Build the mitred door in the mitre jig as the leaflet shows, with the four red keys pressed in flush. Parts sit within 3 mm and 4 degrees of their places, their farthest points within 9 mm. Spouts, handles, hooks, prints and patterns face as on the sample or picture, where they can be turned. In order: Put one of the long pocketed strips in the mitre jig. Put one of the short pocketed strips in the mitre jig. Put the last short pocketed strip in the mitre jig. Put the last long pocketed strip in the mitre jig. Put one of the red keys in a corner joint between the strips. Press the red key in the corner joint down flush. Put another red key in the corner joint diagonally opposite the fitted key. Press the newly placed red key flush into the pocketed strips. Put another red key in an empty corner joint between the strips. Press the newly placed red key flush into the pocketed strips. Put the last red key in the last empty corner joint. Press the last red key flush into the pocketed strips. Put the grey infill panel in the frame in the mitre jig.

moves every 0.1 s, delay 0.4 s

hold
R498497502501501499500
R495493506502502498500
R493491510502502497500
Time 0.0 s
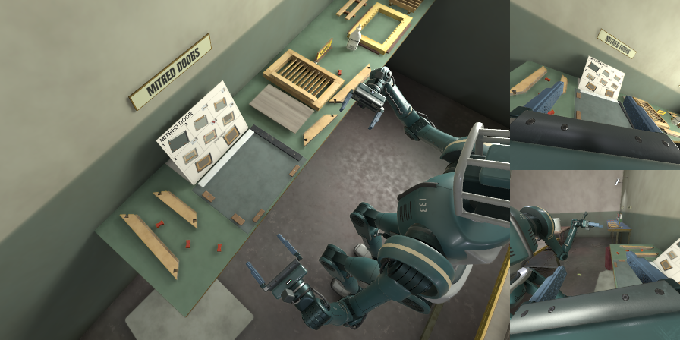C564 R593709402447508416416481551110e675749420 L508714290437507578575477562110e585773248

R493493511502502497500
R496496508
R498498504501501499500
hold
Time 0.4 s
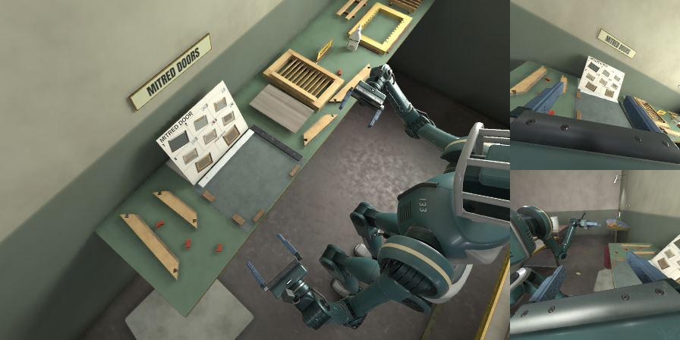C564 R591707404445511417417482553110e673746422 L508714290437507578575477562110e585773248

R500500500
hold
B503500502
B512499507
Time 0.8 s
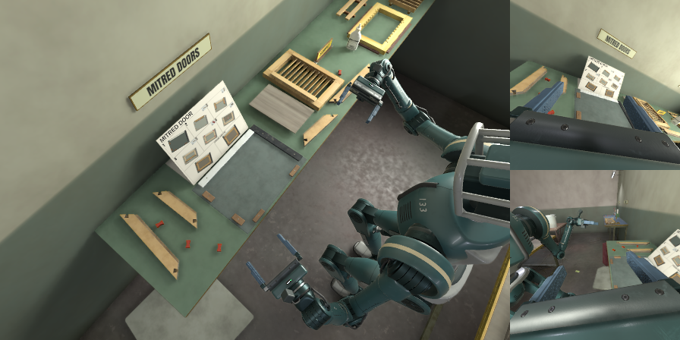C564 R590706407444514418417483553110e672744424 L508714290437507578575477562110e585773248

B525498515
B538498522
B548498528
B556498533
B562498537
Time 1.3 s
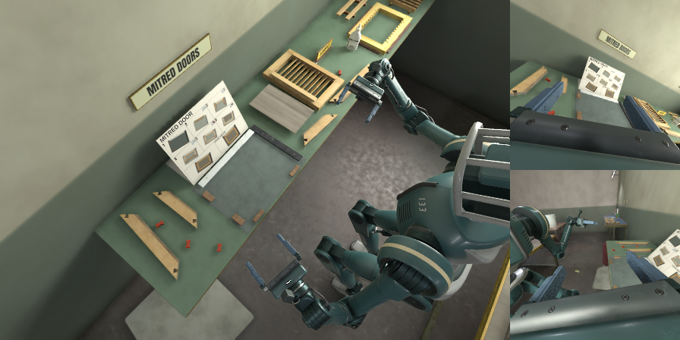C564 R587705408445514417417483552110e666744427 L506714290436507577574477563110e583773250

B565498539
B567497540
B565497539
B561498537
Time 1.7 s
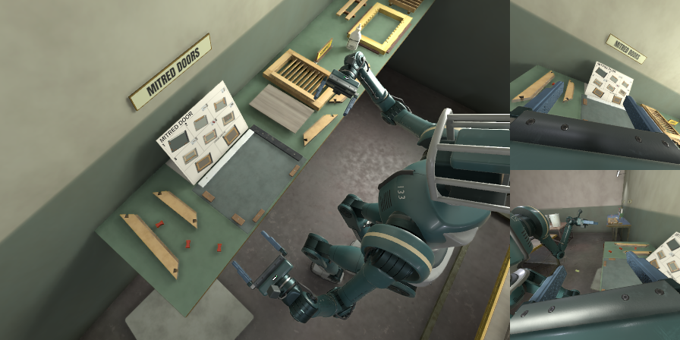C564 R562706416453514413412483545110e638744443 L492714291430507571568477569110e571773259

B554498533
B545498528
B535498521
B524499514
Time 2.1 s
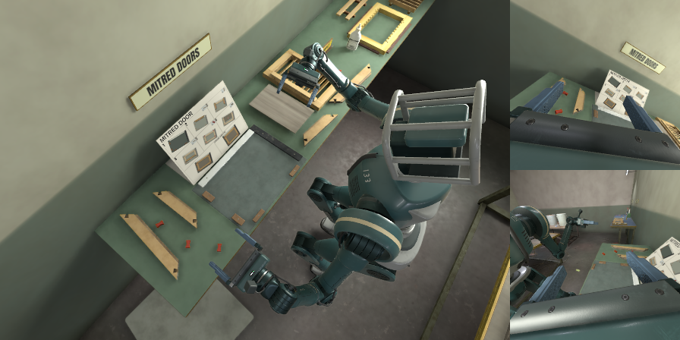C564 R529706423463513408408483534110e602744459 L474714291422507563560477577110e557773268

B511500507
hold
hold
hold
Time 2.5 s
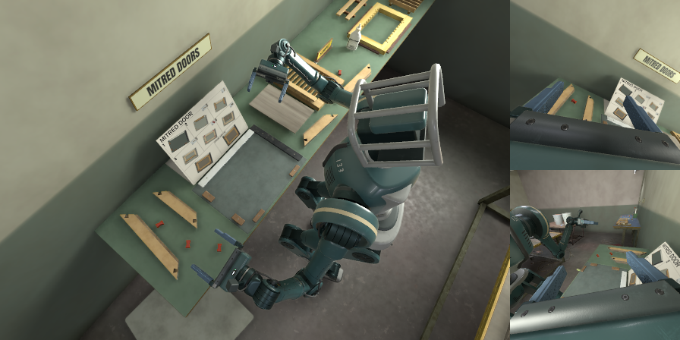C564 R508706426470514405405483527110e580744466 L463714290418507556554477581110e548773273

hold
hold
R498502502501503499500 L491508503498501499460
R495504505501507498500 L480518507495502497460
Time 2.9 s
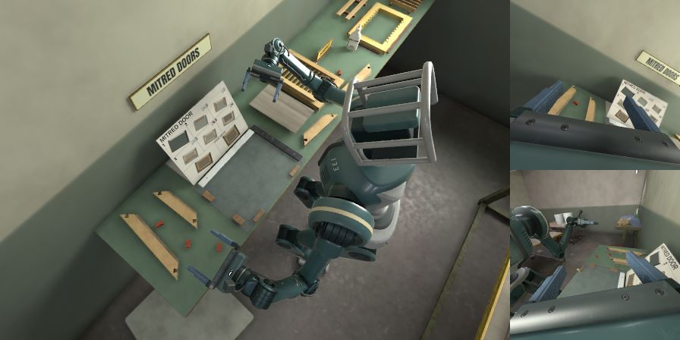C564 R506706425471514405405483527110e580744466 L462714289417507556553477581110e548773273

R493506508502511498500 L470527511493504496460
R491508510503514497500 L464532513492505495468
R490509511503515497500 L461535513491505495500
R490509511503515496500 L460536513490504495500
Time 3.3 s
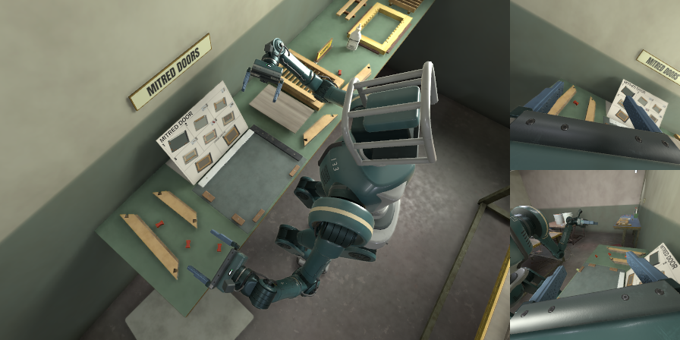C564 R505706426468515406406483529110e581744467 L459716290418509556553478581101e547773272

R491509511503515496500 L459536514490504495500e477492499
R492509511503516496500 L459536514490505495500e474490501
R494510511503516496500 L460536514490505495500e473489501
R496509510503515495500 L460536514490505495500e471487502
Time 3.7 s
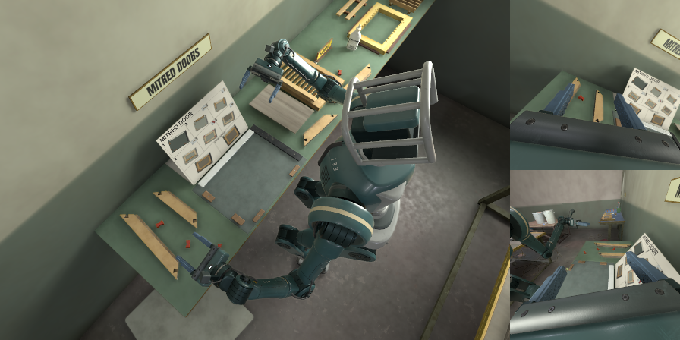C564 R502710430451520415413486547110e587745469 L444730295423522560558484580066e540770270

R498509510503515495500 L460536514490505496500e470486505
R500509510503515494500 L459536514490504496500e468485509
R502509509502514494500 L460535513490504496500e467483512
R502509507502512495500 L463532513490504496500e468482514
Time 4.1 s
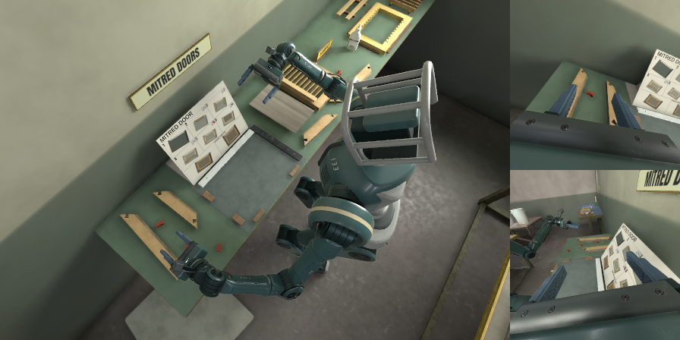C564 R499713435435527429425488565110e594744471 L427745301429536561562491578065e528765271

R502507506502510496500 L471525510492503497500e474484514
R502504504501507497500 L480518507494502498500
R501502502 L489509503
L496503501
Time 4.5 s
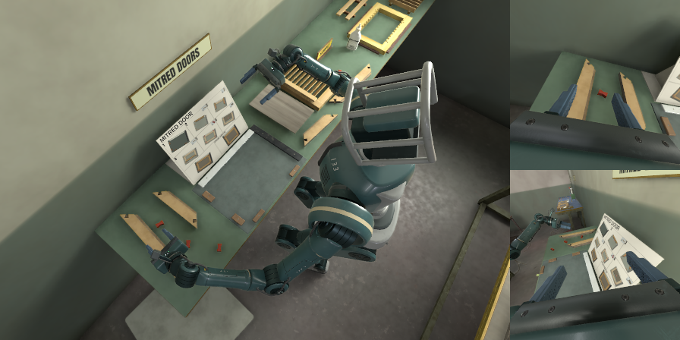C564 R499717439424535445439491579110e601742474 L410761307436549559567498574065e515758275

R500500500500500500500 L499500500500500500500
hold
hold
L497508502
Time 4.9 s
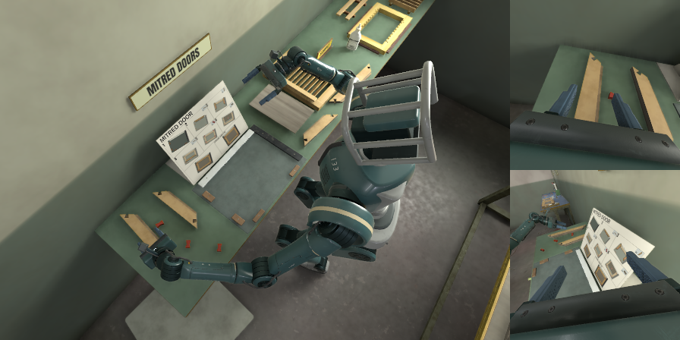C564 R499719440421539452446492584110e603741474 L403767309439555557569501572065e510755278

L493516504
L493520505500499500500
L496518503
L498516501
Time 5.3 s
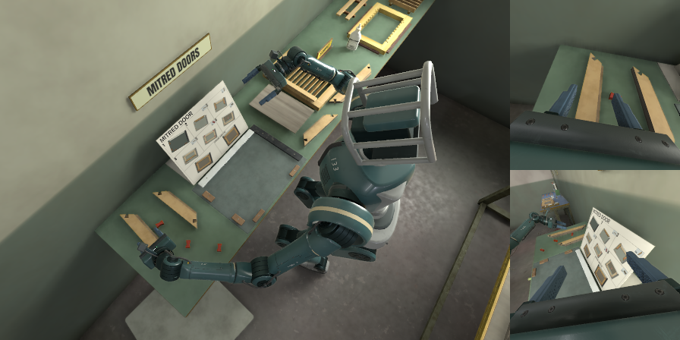C564 R499719440421539452446492584110e603741474 L403767309439555557569501572065e509755279

L499514500
L500508500
hold
L500500500
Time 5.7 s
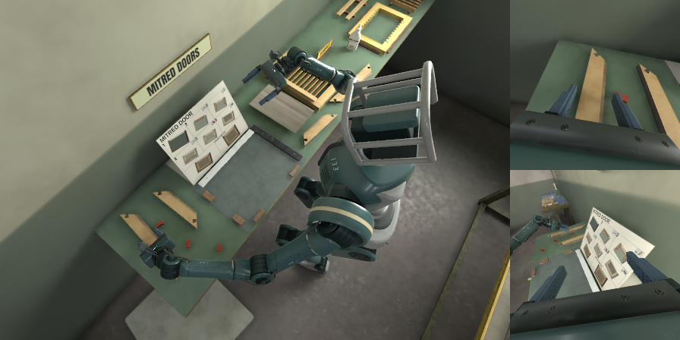C564 R499719440421539452446492584110e603741474 L400775310439555557568501573065e509755281

L500500500500500500460
L500500500500500500460
L500500500500500500460
L500500500500500500460
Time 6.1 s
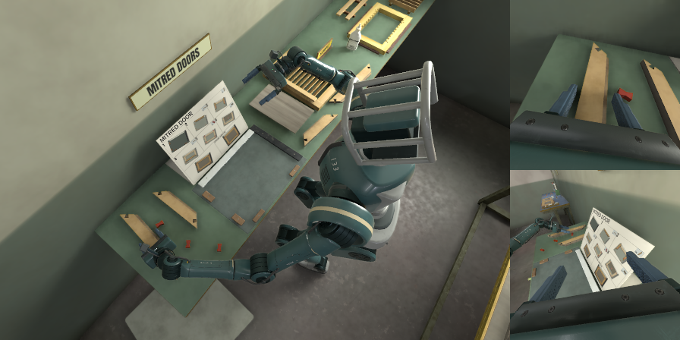C564 R499719440421539452446492584110e603741474 L400778310438555557568501573065e509755282

L500500500500500500490
L500500500500500500490
L500494500500500500490
L500482500
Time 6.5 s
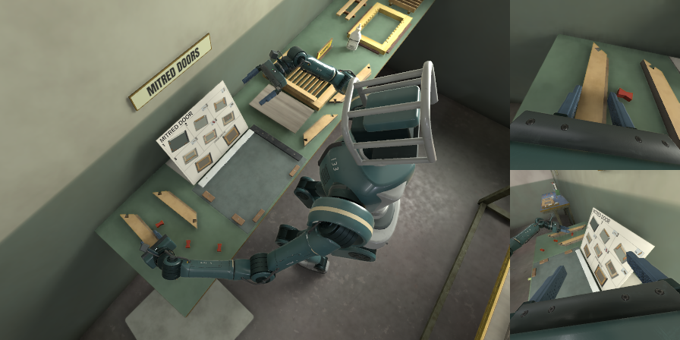C564 R499719440421539452446492583110e603741474 L400778310439555557568501573048e509755282

L500472500
L500471499e496495498
L500480499
L500490500
hold
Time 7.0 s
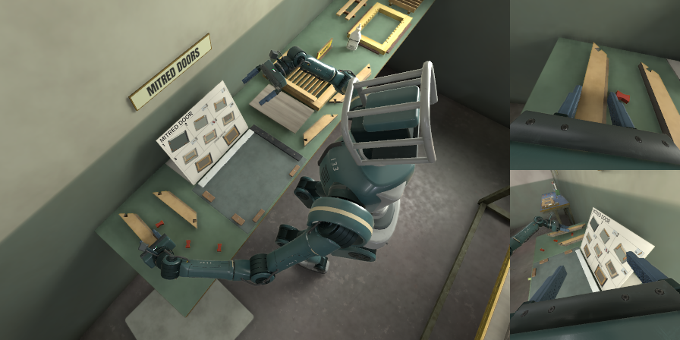C564 R499719440421539452446492583110e603741474 L400771311439555557568501573048e508754280

L500499500
hold
L507499498500501500500
L519498495500502500500
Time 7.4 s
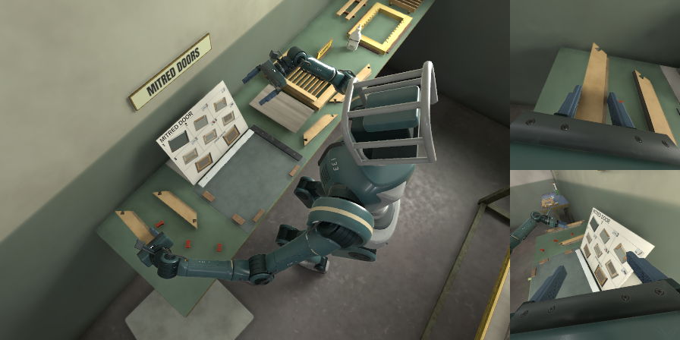C564 R499719440421539452446492583110e603741474 L400767310439555557568501573048e508753280

L533497491500503500500
L545497488501504500500e534519478
L552496486501505500500e539519477
L556496486500506500500e541516477
L556496486500506500500e542512478
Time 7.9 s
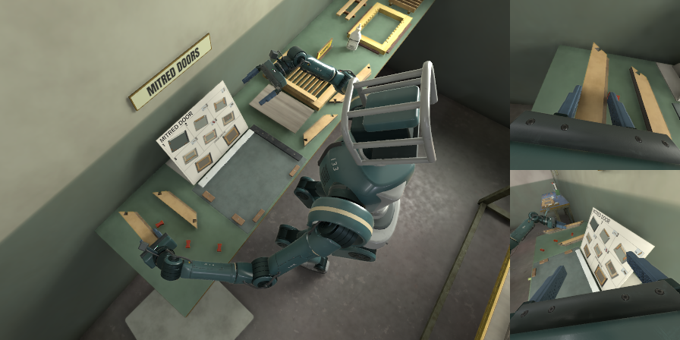C564 R499719440421539452445492583110e603741474 L408766309440555558570501571048e513757276

L556496485500505499500e543509480
L556495488500506499500e542507484
L556492493500508500500e540506487
L553488505500512500500
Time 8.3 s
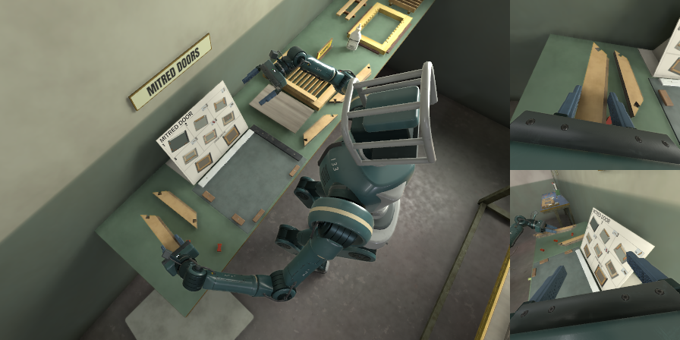C564 R499719440421539452445492583110e603741474 L430765303444555563575501566048e531764266

L547481519500516500500
L537476533501518500500
L526474542501519500500
L519473547501520500500e470492502
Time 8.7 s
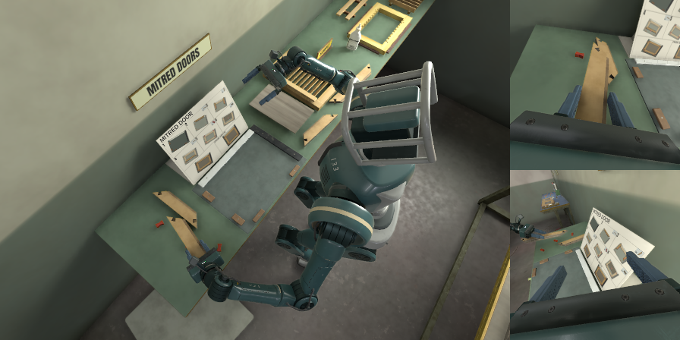C564 R499719440421539452445492583110e603741474 L453761301452555568582501557048e547766260

L516472548500520500500e464491505
L516471548500520500500e461489508
L516471548501520500500
L516472548501519500500
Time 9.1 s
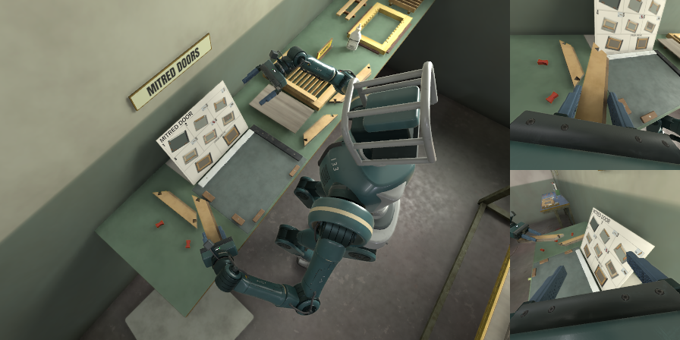C564 R499719440421539452446492584110e603741474 L466751317473555579595501532048e541764258

L515472548501519500500
L515472547500520500500e458487530
L515474547501520500500e460488537
L515481548501519500500e466490541
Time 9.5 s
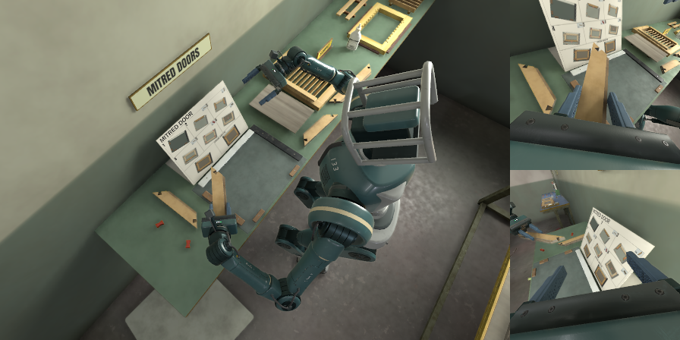C564 R499719440421539452446492584110e603741474 L472740337496555583600500505048e525758263

L514492549501519500500e474493543
L511507548501517500500
L507524544500514500500
L504536538500511501500
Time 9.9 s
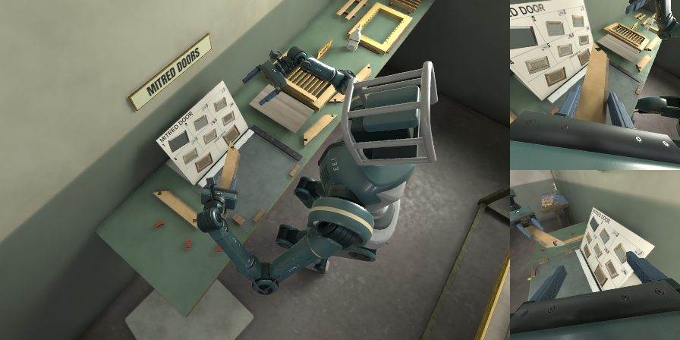C564 R499719440421539452446492584110e603741474 L479730357520555581597500477048e508753277

L501543534501509501500
L500546531501508500500
L500547530500507500500
L500545530500507500500e506507525
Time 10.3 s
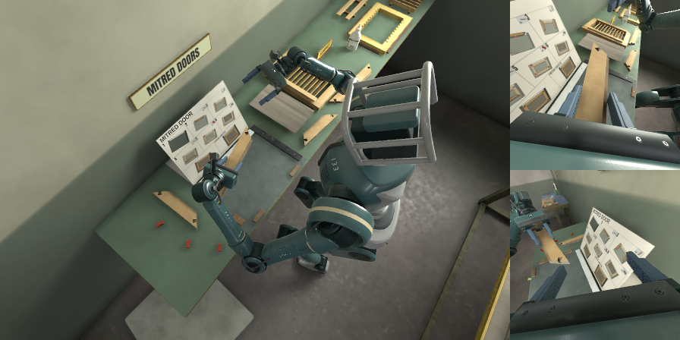C564 R499719440421539452446492584110e603741474 L482739376538555575589500455048e504753292

L500544529500507500500e505505527
L500538525500506500500
L500529519500504501500
L500517512500503501500
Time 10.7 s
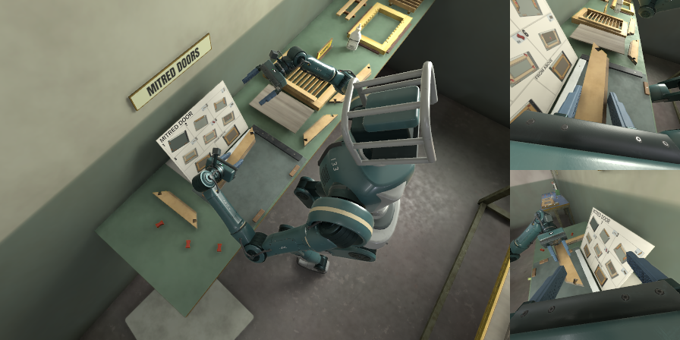C564 R499719440421539452446492584110e603741474 L482760390548554569583500444048e506757302

hold
hold
hold
hold
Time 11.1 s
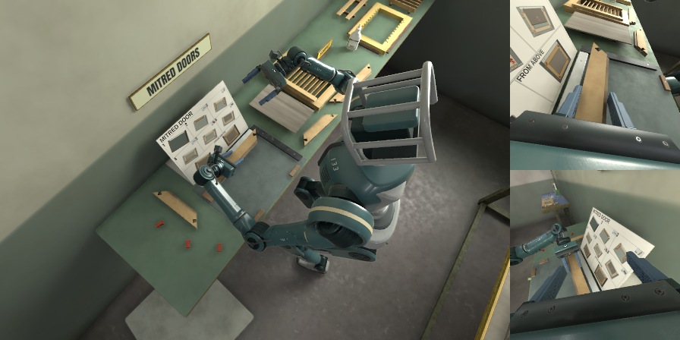C564 R499719440421539452446492584110e603741474 L483771397551555566579500439048e507757310

L498505499500499500500
L496511499500498500500
L497514500
L499512500
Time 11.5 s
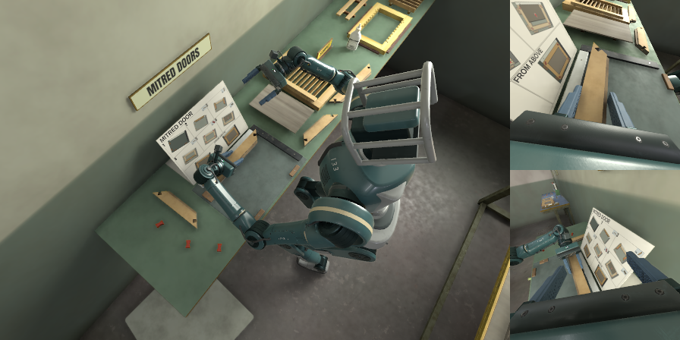C564 R499719440421539452446492584110e603741474 L483771398551555566579500439048e507757310

L500507502
L500503504
L500501505
L500501505
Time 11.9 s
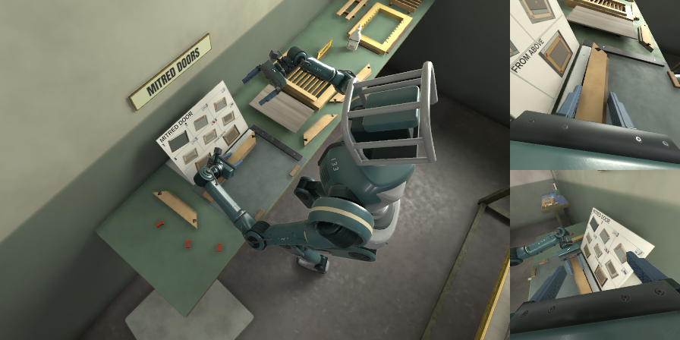C564 R499719440421539452446492584110e603741474 L481777397550555567580500440048e508758310

hold
hold
hold
L500500501500499500513
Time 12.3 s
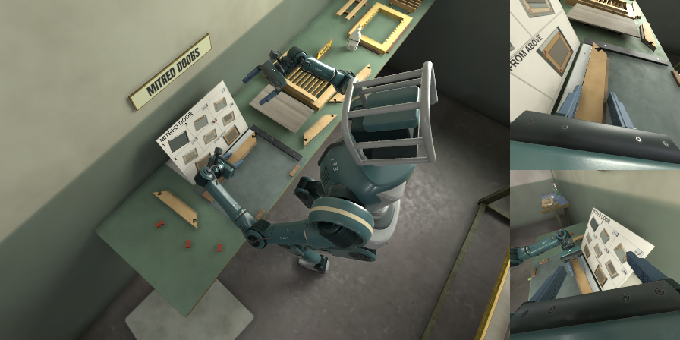C564 R499719440421539452446492583110e603741474 L482778399551555567580500440048e508757312

hold
hold
hold
L500494500
L500484500
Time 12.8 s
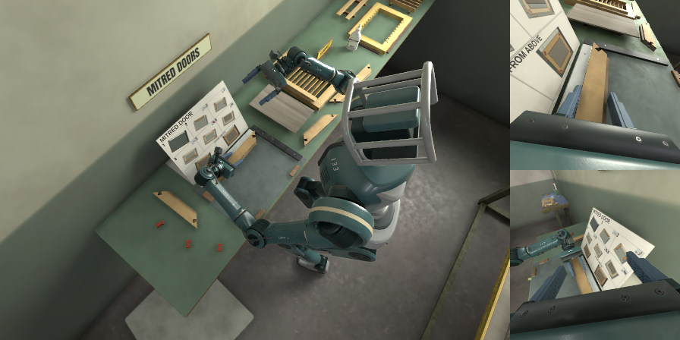C564 R499719440421539452446492583110e603741474 L482778399551555567580500440057e508757312

L499476500
L499476499
L500482499
hold
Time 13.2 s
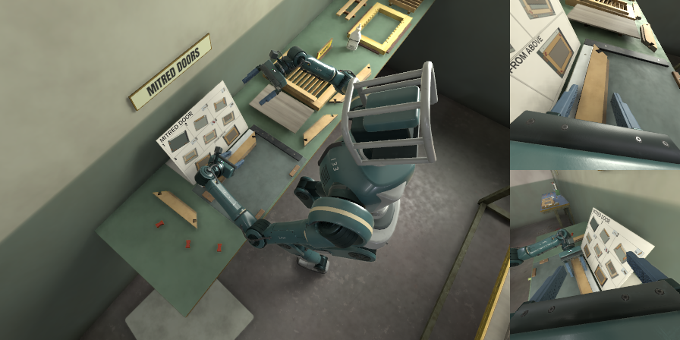C564 R499719440421539452446492583110e603741474 L482776400550555567580500440061e507757311

L500498500
hold
hold
L493500491499496500504e503504493
